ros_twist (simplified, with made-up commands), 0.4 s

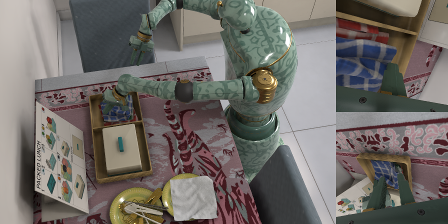R 583 -177 161, 43 38 -82, -88 0 -47, 22. L 756 17 67, 57 1 -82, 82 1 57, 0. Base. Camera 675 1277 1629, -10 -61 -79, -98 19 -1

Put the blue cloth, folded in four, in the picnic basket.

right_twist: {linear: {x: 0.000, y: 0.000, z: 0.000}, angular: {x: 0.00, y: 0.00, z: 0.00}}
right_gripper: {position: 0.022}
left_twist: {linear: {x: 0.001, y: -0.010, z: -0.018}, angular: {x: 0.00, y: 0.02, z: -0.02}}
left_gripper: {position: 0.000}
cmd_vel: {linear: {x: 0.000, y: 0.000}, angular: {z: 0.000}}
